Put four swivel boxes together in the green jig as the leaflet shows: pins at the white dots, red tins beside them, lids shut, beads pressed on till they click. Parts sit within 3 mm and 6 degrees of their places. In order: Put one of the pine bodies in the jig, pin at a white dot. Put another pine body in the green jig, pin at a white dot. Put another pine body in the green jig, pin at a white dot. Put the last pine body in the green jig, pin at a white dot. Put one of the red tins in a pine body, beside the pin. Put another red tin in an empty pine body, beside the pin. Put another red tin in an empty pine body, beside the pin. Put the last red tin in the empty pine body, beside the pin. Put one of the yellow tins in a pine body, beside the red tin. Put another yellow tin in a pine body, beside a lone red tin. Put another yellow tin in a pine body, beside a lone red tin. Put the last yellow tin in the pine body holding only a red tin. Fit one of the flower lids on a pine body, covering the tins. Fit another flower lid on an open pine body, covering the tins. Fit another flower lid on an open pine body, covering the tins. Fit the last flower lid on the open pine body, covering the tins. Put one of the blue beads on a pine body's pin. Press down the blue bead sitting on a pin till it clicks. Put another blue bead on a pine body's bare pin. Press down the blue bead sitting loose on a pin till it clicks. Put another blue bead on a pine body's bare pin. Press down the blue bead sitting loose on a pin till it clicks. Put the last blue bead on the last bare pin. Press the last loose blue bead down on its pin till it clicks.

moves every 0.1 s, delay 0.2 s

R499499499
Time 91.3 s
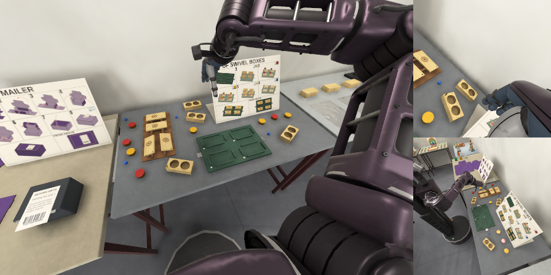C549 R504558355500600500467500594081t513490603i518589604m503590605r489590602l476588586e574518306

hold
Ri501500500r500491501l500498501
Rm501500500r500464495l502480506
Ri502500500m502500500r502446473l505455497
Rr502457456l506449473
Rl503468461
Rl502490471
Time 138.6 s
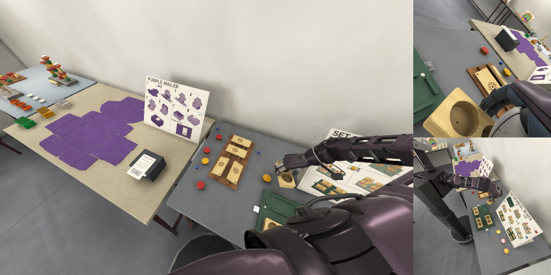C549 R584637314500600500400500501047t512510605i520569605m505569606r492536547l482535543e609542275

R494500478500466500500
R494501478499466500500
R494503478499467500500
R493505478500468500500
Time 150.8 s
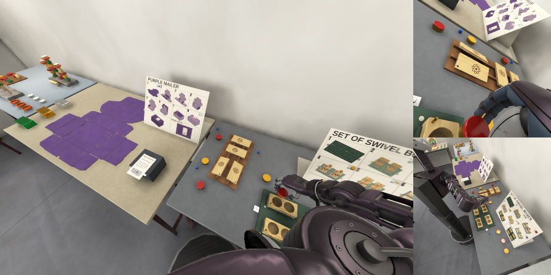C549 R578639295500600500442500581030t512518604i520561605m505561605r491536547l482535543e612551231

R502506496500501499500
hold
hold
hold
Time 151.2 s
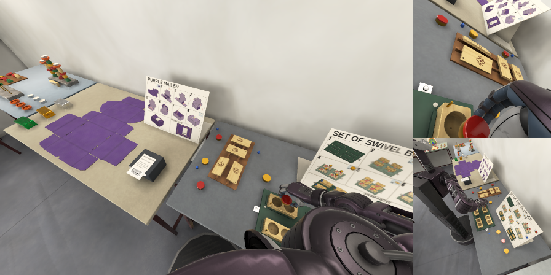C549 R580642292500600500444500583030t512518604i520561605m505561605r491536547l482535543e612552229

hold
R498500501
R497500502
R497500502
hold
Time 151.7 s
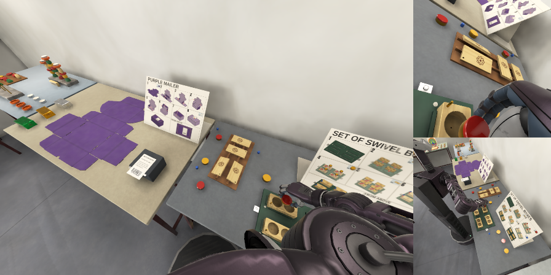C549 R579642292500600500444500583030t512518604i520561605m505561605r491536547l482535543e612553229

hold
R492503501
R486507502
R486511502e495529490
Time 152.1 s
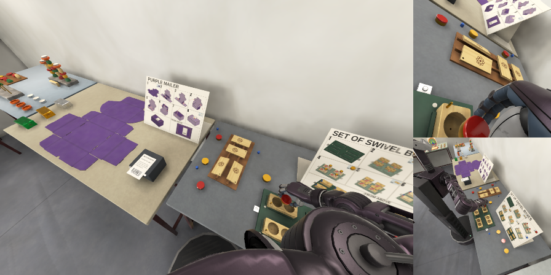C549 R578642292500600500444500583030t512518604i520561605m505561605r491536547l482535543e612555228

R490513502499500500500e494529491
R494513501e495523494
R497512500e497514498
R499509501e498510500
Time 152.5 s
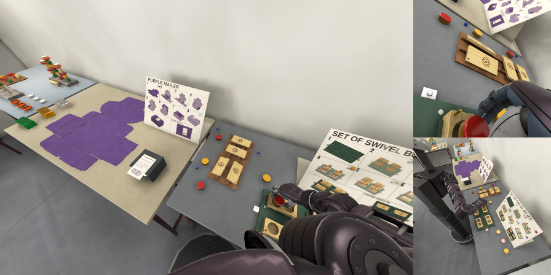C549 R574648293500600499444501583030t512518604i520561605m505561605r491536547l482535543e609567224

R499506501t501513497i500494499m500493499e500504502
R499504500t500505500i500498500m500498500
Rt500499500i500501500m500501500
Rt500497500i500504500m500503500
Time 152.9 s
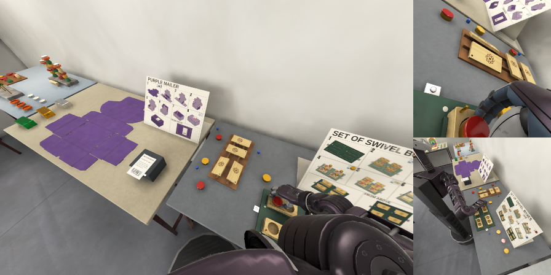C549 R574650293500600499444500583031t512518604i520561605m505562605r491536547l482535543e609569224

Rt500495500i500505500m500505500
Rt500492500i500508500m500508500r500500503l500500502
Rt501491500i500509500m500509500r500499503l500499502
Rt501492500i500508500m500508500r500498506l500498505
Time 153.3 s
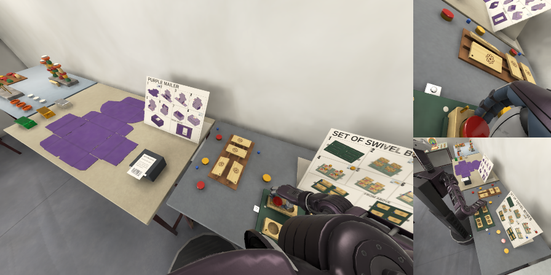C549 R574650293500600499444501583038t512514604i520565605m505565605r491536548l482535543e609569224

Ri500506500m500506500r500500504l500499503
Rm500505501r500500503
Rt501498500i500499500m500504501r500500502l501500501
Rt501504500m500501501r500499502l501500503
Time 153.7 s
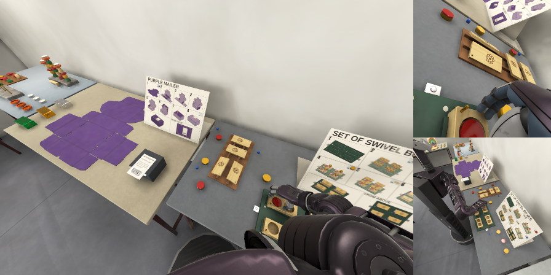C549 R574651293500600500444500583050t512509604i520572605m505571604r492534554l482533548e609569224

Rt501512499i499494500m500496500r500500501l501500501
Rt501519498i499491500m500492500r500500498l500501498
Rt501519497i499491500m500491499l500500498
R499499500t502515498i500492500m500495500l500500498
R498490501t502509499i500494500m500501501r500500498l500500498
R499479503t502506499i500498500m500503501
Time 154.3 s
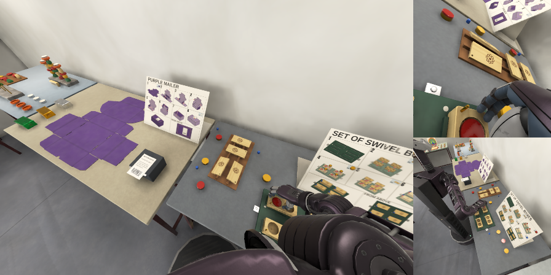C549 R575650293500600499444501583039t511515604i520568605m505563604r492534552l482533547e609569224

R504470509t501501500i500503500m500504501r500500499l501500500
R508468512t500492501i500504500m500504500r500500502l500500501
R506479509t500488501i500505500m500505500r500499503
R500492503l500498503
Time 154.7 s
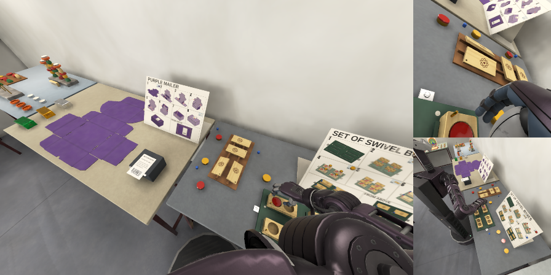C549 R577639295500600499444501583037t512517604i520567605m505567605r492534551l482533546e610561224

R493498494t500494500r500500502l501499503
R489499489
R491500492
R495500497r500500501l500500501
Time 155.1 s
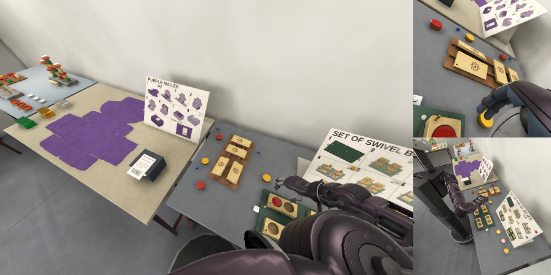C549 R576637294500600499444501583050t512508605i520571605m505571605r492533554l482532549e609560222

hold
hold
hold
hold
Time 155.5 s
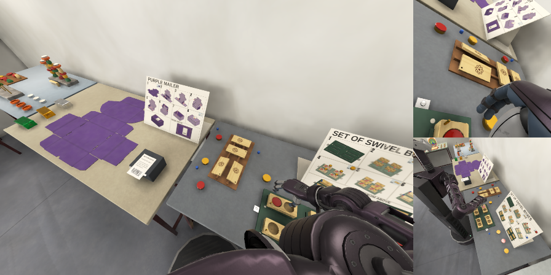C549 R574637293500600499444501583051t512507605i520571605m505571605r492533555l482532550e609561221

R499500500
hold
R499500500
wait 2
B500501500
B499510499
B499525499
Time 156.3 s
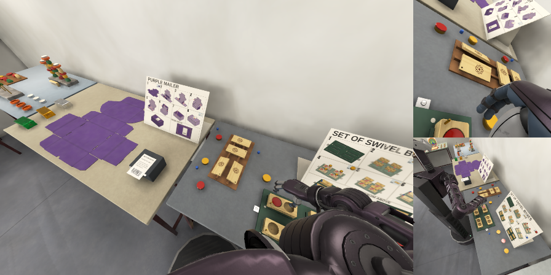C549 R574637292500600499444501583051t512507605i520571605m505571605r492533555l482532550e609561221

B498537498
B498540498
B498533498
B499518499
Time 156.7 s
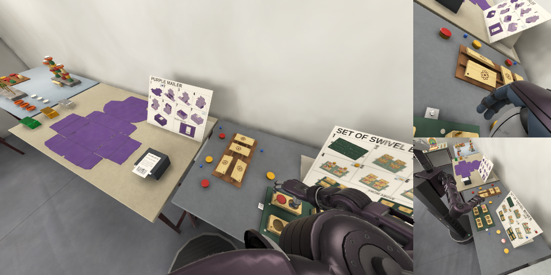C549 R574637292500600499444501583051t512507605i520571605m505571605r492533555l482532550e606561219

hold
hold
hold
hold
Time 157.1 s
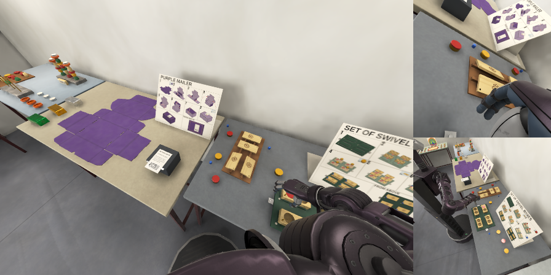C549 R574638293500600499444501583051t512507605i520571605m505571605r492533555l482532550e609560221

hold
hold
hold
R492500508500497500500
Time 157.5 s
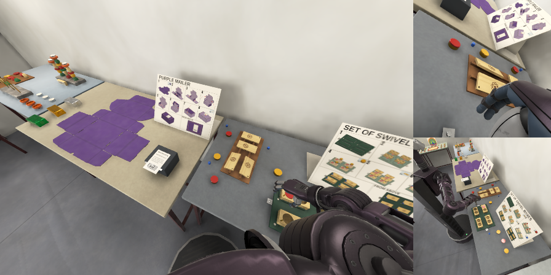C549 R575637292500600499444501583051t512507605i520571605m505571605r492533555l482532550e609561221

R483500516500493500500
R475500524500489500500
R470500529500487500500
R464500533500484500500
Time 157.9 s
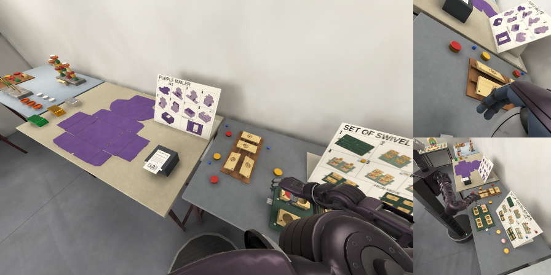C549 R570637297500600499438501579051t512507605i520571605m505571605r492533556l482532550e611563230

R458500535500482500500
R454499535500481500500
R452499533500481500500
R454499526500482501500
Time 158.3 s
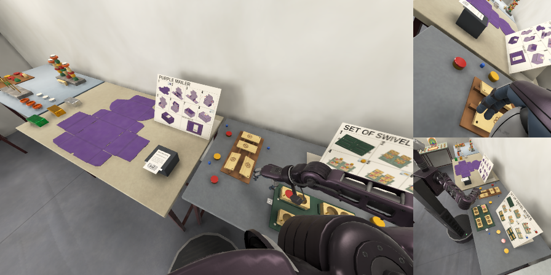C549 R554638311500600499421501561051t512507605i520571605m505571605r492533556l482532550e613564259

R470500514501488501500
R488500503
hold
R500499498500500500500
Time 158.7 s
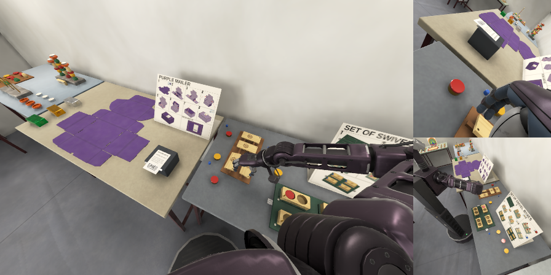C549 R540637319500600499410500543051t512507605i520571605m505571605r492533556l482532550e608558280

hold
hold
hold
R498499500500500501500
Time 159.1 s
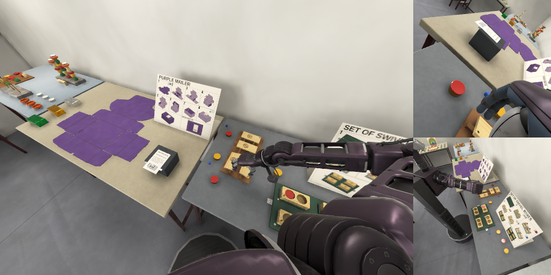C549 R540637320500600499410500543051t512507605i520571605m505571605r492533556l482532550e607558280

R495498500501499502500
R491495500501497503500
R486493500502496505500
R482490501502495508500
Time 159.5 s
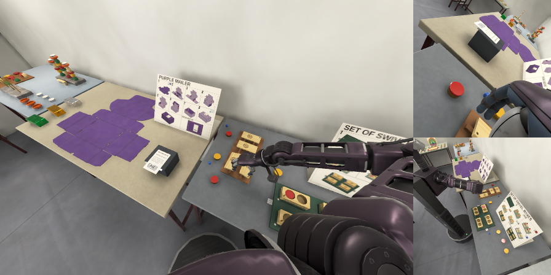C549 R539637320498600500409498542051t512507605i520571605m505571605r492533556l482532550e607557281

R479488503503494509500
R475485505505494511500e495500507
R472483507507495513500
R470481509508496514500
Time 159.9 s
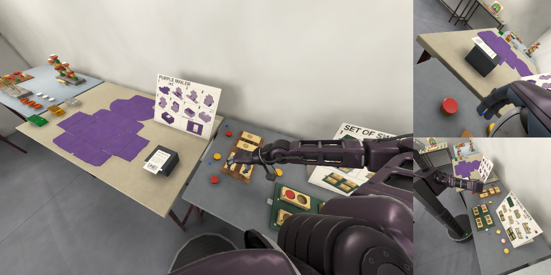C549 R531632321487599503407486534051t512507605i520571605m505571605r492533556l482532550e606557284

R470479512509498514500
R470479514510501513500
R472480517511504512500
R474481520511507511500e493514507
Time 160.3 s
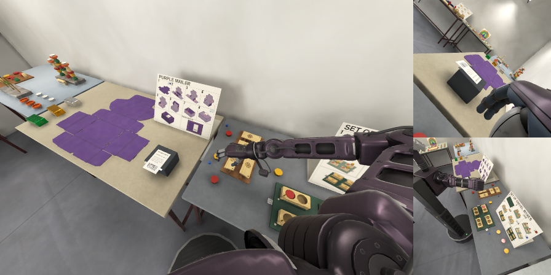C549 R519623326467593514411464527051t512507605i520571605m505571605r492533556l482532550e603557288

R479485521510509508500e494516506
R485492521508511504500e494515506
R490498520506513500500e494517505
R495505518503514497500e494519503
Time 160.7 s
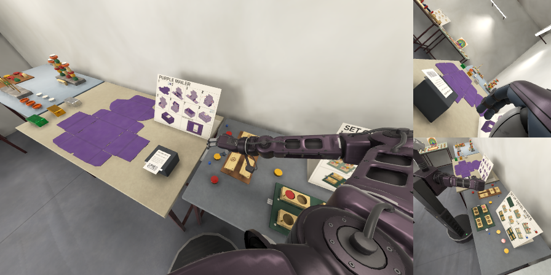C549 R508617337458584534420448531051t512507605i520571605m505571605r492533556l482532550e600564292

R500512512500512493500e495519501
R504518506497510490500e496520498
R507522499493508488500e497520496
R508524492490505487500e497519495
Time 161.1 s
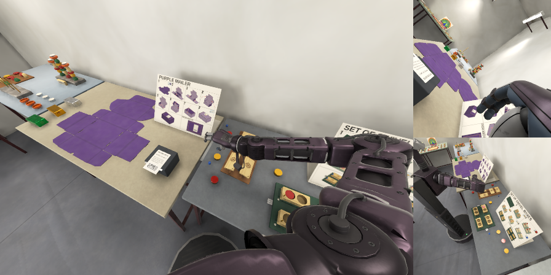C549 R508621343470586541423453543051t512507605i520571605m505571605r492533556l482532550e598572292

R508525486489501487500e498519493
R508524481488498488500e499517492
R507521478487496490500e500515491
R505517476487494492500e500513491
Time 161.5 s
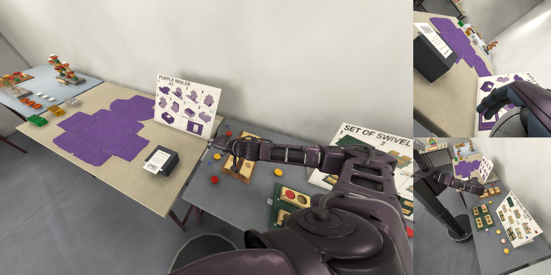C549 R513633338491596526418478553051t512507605i520571605m505571605r492533556l482532550e597580290

R504514476488493494500e500511491
R503511478490492495500e501509492
R503508481491493497500e501507493
R502505485493495498500e501506494
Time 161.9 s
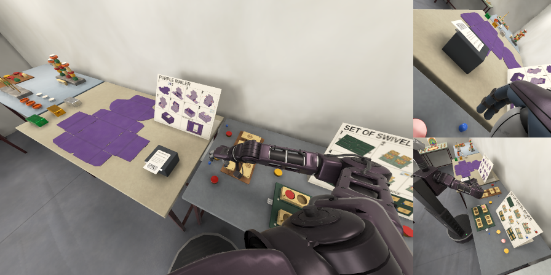C549 R516639328498600509413493548051t512507605i520571605m505571605r492533556l482532550e597585286

R501502489495496499500e500504496
R500501494
hold
R499500500
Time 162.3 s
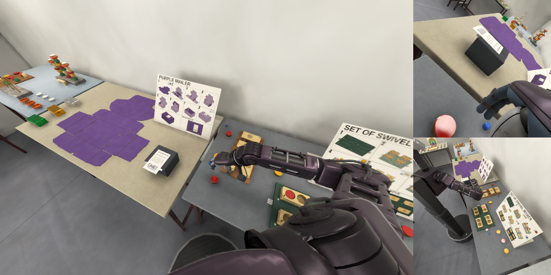C549 R517641322500600500409500542051t512507605i520571605m505571605r492533556l482532550e597587284

hold
hold
R493509497
R487519495
R486524494500500499500
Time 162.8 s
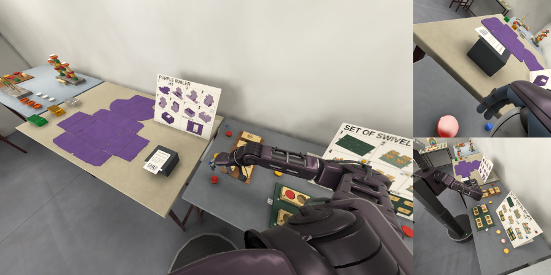C549 R516642322500600500409500542051t512507605i520571605m505571605r492533556l482532550e596588284

R488525495
R492522497
R495520498
R498516499
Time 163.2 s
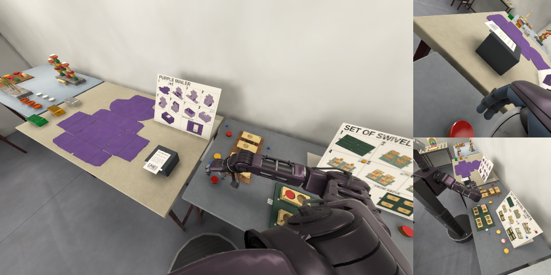C549 R511652320500600500409500542051t512507605i520571605m505571605r492533556l482532550e591597283

R499512499
R500506499
R499502499
hold
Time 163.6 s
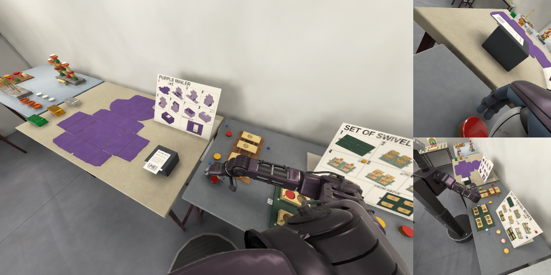C549 R511658320500600500409500542051t512507605i520571605m505571605r492533556l482532550e590599282

Rt500506500i500494500m500494500
Rt500502500i500499500m500499500
Rt501508500i500496500m500497500r500500499l500501499
Rt500504500i500495500m500495500r500501500l500501500
Rt500504500i500495500m500495500
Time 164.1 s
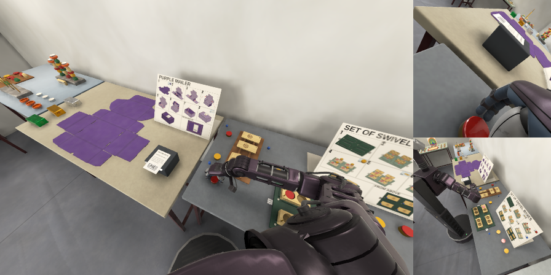C549 R511658320500600500409500542045t512510605i520568605m505568605r492533556l482532550e590599282

Rt500504500i500495500m500495500l500500501
Rt500504500i500496500m500496500
Rt500501500i500499500m500499500
Rt500506499i500497500m500498500r500500499l500500499
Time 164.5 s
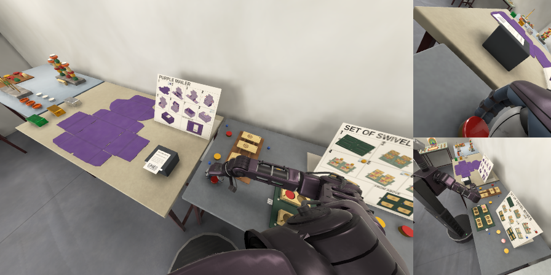C549 R511658320500600500409500542034t513515605i520562605m505562605r492534556l482533550e590599282

Rt501514497i499494499m500495498r500500497l500500498
Rt501518496i499492498m500492498l501500498
Ri499492498l501500498
Rt501518496i499490498m500490498r500500498l501500498
Rr500500498
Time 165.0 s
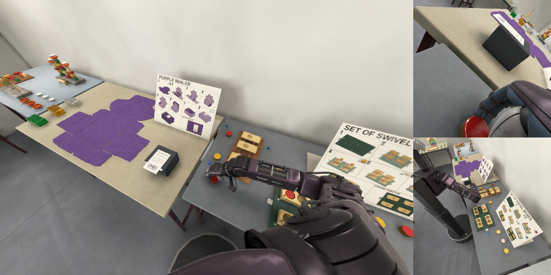C549 R511658320500600500409500542031t513518604i520561605m505562605r492534553l482533548e590599282

Rr500500498l500500498
Rr500500498l500500498
hold
Rt502516496i499492498m500492497r500500498l500500498
R500500500t502515496r500500498l500501498
Rt501515497i499493499
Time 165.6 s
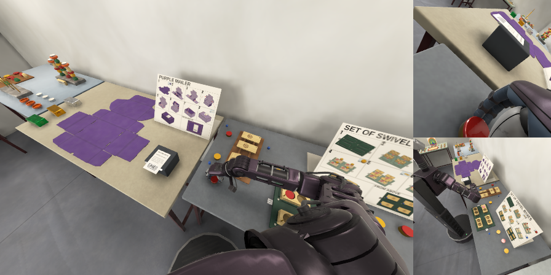C549 R511658320500600500409500542031t513517604i520560605m505561605r492534550l482533545e590599282

Rt501516497r500501499
Rt501518496i499492499l500501499
Ri499491498
R499493499t501517496i499492498r499501499
R500482499t501515496i499493498m499493498
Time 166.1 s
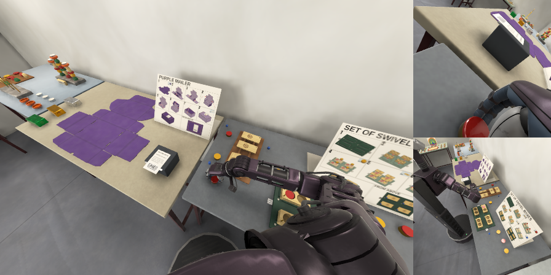C549 R511658320500600500409500542031t513517605i520560606m506561605r492535548l482535543e590599282

R503470500
R509461501500501500500t501515497r500501500
R523461501499504500500t501517496i499492498m500492498
R541469501499507500500t501518496
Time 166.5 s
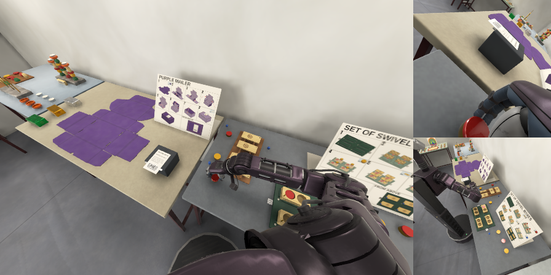C549 R512649320500600500409500542031t513517604i520560605m505561605r491536547l482535543e594593283

R555481502500509500500i499491498
R562491503500510500500m500491497
R562497503500511500500
R562499502500511500500
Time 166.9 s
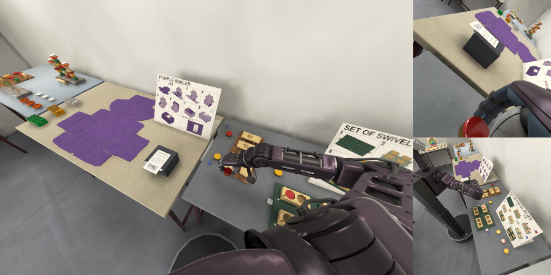C549 R531637321500600500414500551031t513517604i520560605m505561605r492536547l482535543e607566279

R563500501500511499500
R563500498500511499500
R563499494500511500500
R563499489499511500500e500476487
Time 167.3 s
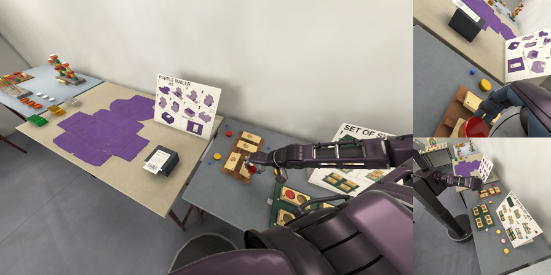C549 R558637322500600500424500565031t513517604i520560605m505561605r492536547l482535543e608542276

R561500484499512499500e499480490
R559500479500512499500t500517496i500494499
R556500474500511499500
R554500468500511499500
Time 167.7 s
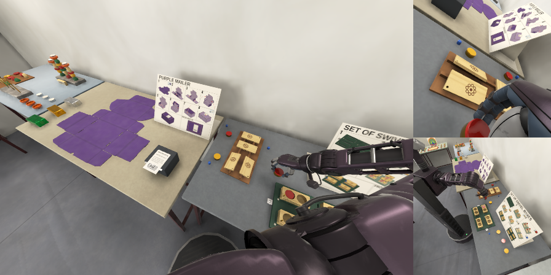C549 R585637316500600500436500577029t513518604i520558605m505561605r492536547l482535543e608533271

R551500463500512500500t500515497i499495499m500492498
R548499460500511500500i499496499
R545500459499510499500t500514497
R540501462499509499500t500513497
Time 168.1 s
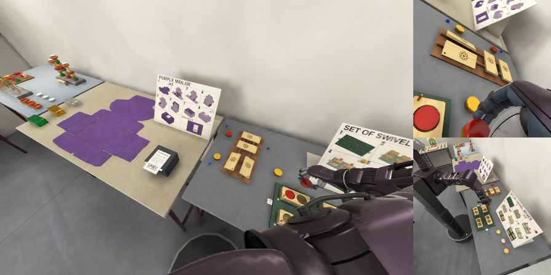C549 R611637300500600500452500587030t513518604i520558605m505561605r492536547l482535543e608530267

R534502467500508499500t500512497i499496499m500493497
R528504472500507500500t500511498m501493498
R522508478499506500500i499497500
R515511485499504499500t500516496i499495499m500491497
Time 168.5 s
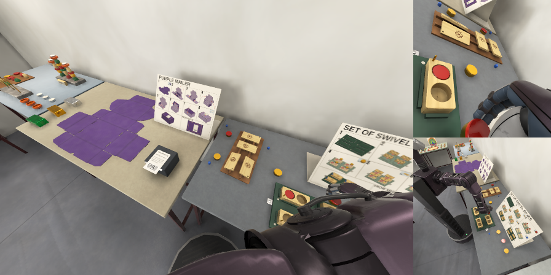C549 R625637287500600501461500592030t513518604i520559605m505562605r492536547l482535543e610534266

R507510492500502499500t500517496i499494499
Rt501516496
Rt501515497i500495499
hold
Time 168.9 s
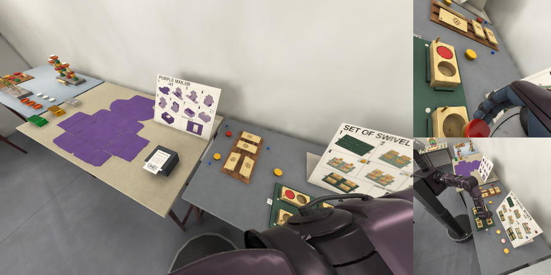C549 R631641281500600500466500594030t512518604i520559605m505562605r492536547l482535543e611540267

hold
Rt501513497i499496499m500492498
R498500501t501512497m500493498
R492503503t501511498i499497499
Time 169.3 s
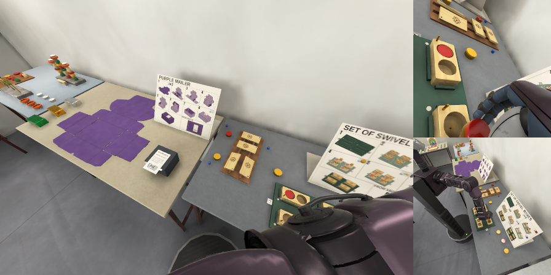C549 R631641281501600500466500594030t512518604i520559605m505562605r492536547l482535543e611539267

R485506505
R485510505t501515497i499495499m500491498
R489513504499500499500t501517496i499494499m500490497
R493515503
